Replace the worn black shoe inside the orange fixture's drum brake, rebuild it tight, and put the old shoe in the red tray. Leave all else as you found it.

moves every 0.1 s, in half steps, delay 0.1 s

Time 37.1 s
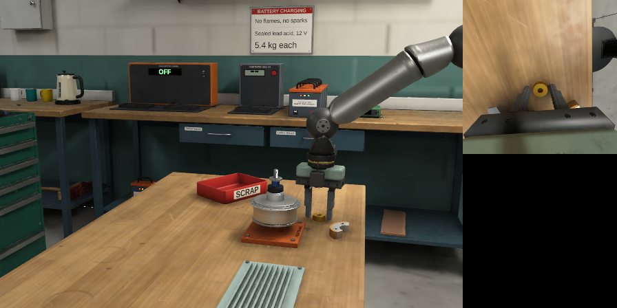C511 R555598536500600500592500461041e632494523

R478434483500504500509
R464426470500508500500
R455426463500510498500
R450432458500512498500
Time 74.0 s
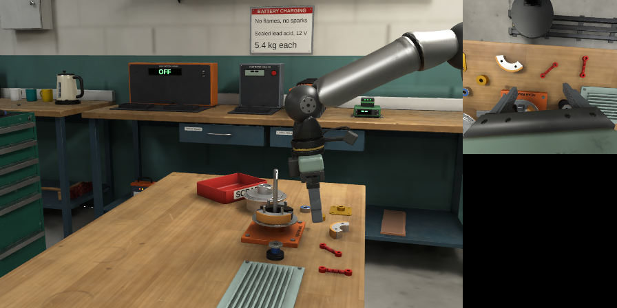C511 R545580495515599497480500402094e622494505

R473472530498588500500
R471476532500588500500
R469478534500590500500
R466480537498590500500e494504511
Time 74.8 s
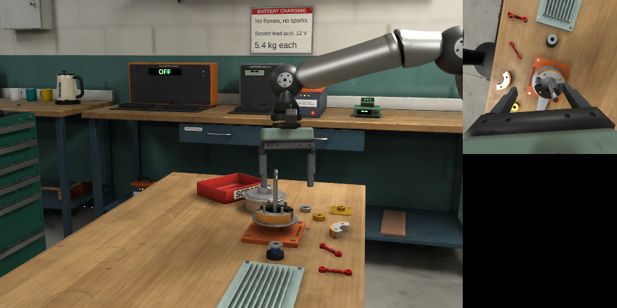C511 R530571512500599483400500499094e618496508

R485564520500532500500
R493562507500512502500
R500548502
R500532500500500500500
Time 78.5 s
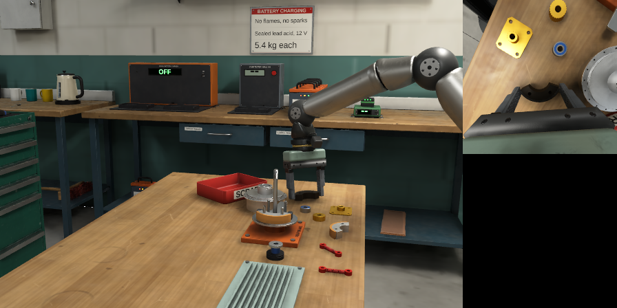C511 R553597574506598483406500465080e619506535

hold
hold
R500500500500500500513
hold
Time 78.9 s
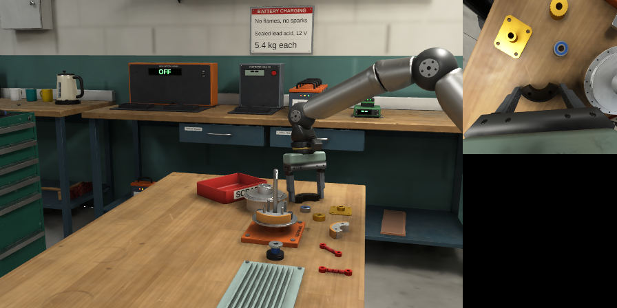C511 R553598574506598484406500465080e618507535

hold
hold
R500492500
R500476500
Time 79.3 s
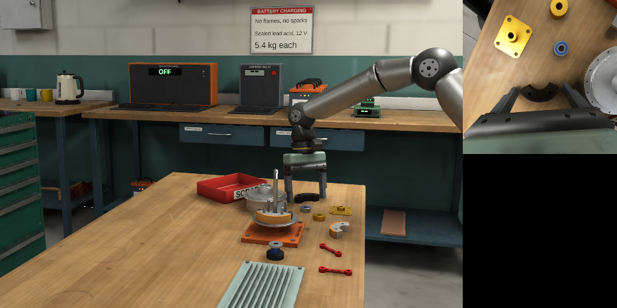C511 R553598574506598484406500465093e618507535

R502462488500498500500
R505454466500496500500
R510458437500488500500
R515468413500478500500
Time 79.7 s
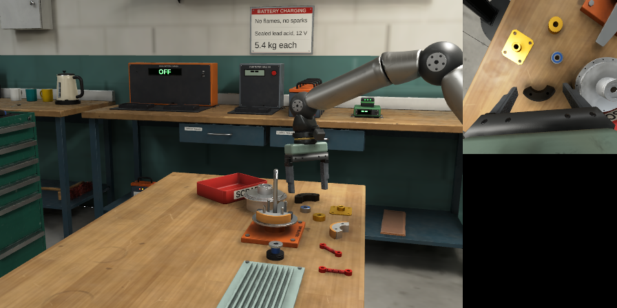C511 R554590569506598484407500463093e621503532

R519478400500470500500
R519486400500466500500
R517492403500464500500
R517498405498464498500
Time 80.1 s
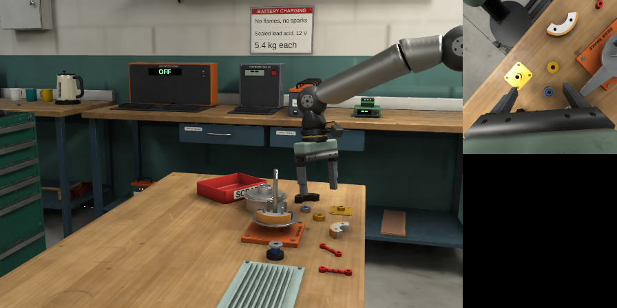C511 R557585547510599486419500442093e627495521

R519504404498464498500
R517508399500464500500
R517512401500470500500
R516518411500478500500
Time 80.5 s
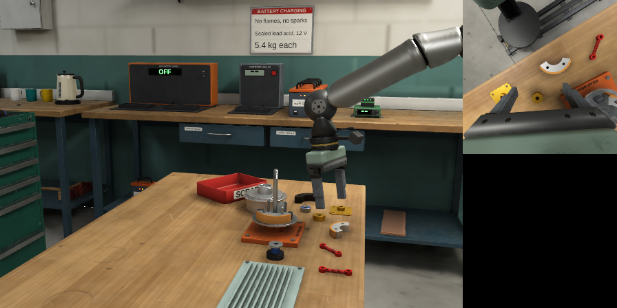C511 R561586525514599490438500422093e632491512

R513524431498488500500
R509524457498494500500
R503518480
hold
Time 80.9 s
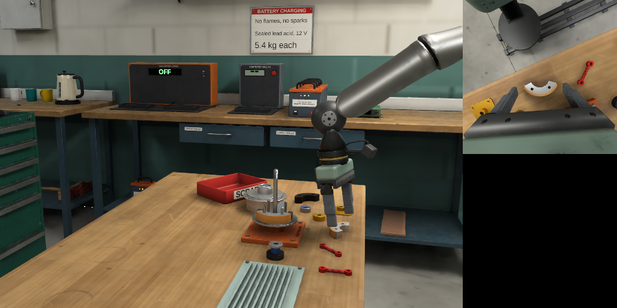C511 R563591512515598490445500417093e633489507

hold
hold
hold
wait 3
R498516502
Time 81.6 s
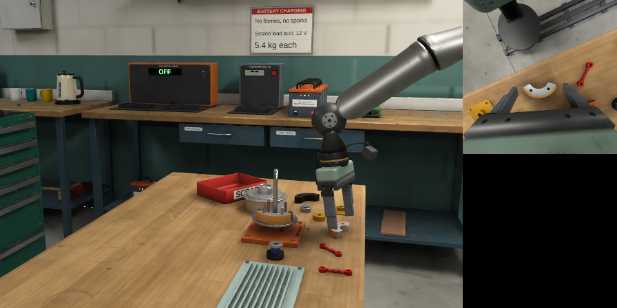C511 R563592512515598490445500417093e633489507

R497530504500498500500
R499530504
R500522500
R500512500
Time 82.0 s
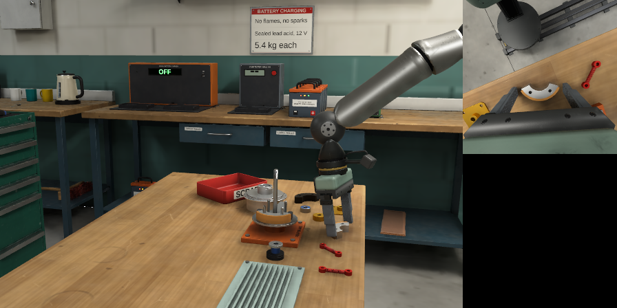C511 R563597512515598490445500416093e630490509

hold
hold
R500500500500500500460
R500500500500500500460
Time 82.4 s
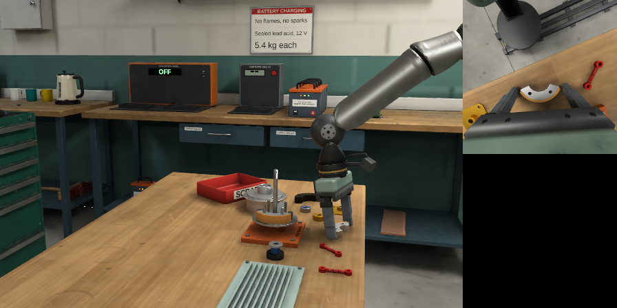C511 R563598512515598490445500416093e630491509

R500500500500500500460
R500500500500500500490
R500500500500500500490
R500500500500500500490
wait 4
R500490500
R498476500
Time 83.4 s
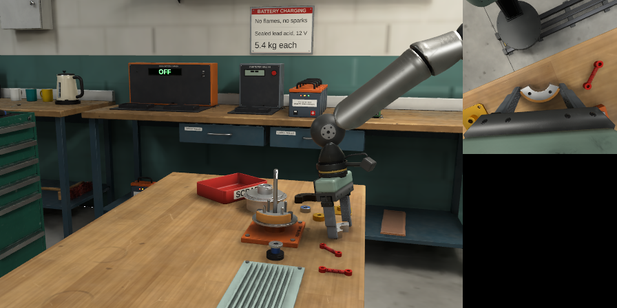C511 R563598512515598490445500416080e630491509

R490452500500506500500
R480430501500516500500
R467416503500532500500
R457410504500546500500
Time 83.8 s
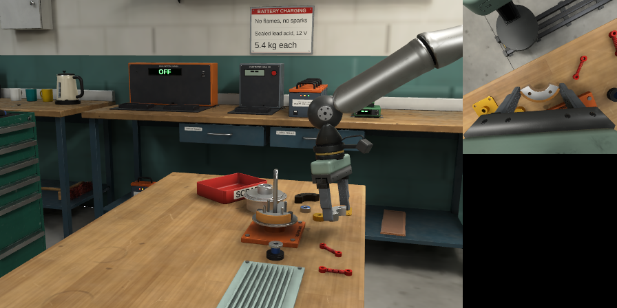C511 R560586512514598489438500422080e633489507

R449410504500560500500
R443414505500570500500
R436420506500576500500e480510509
R434424508500578500500
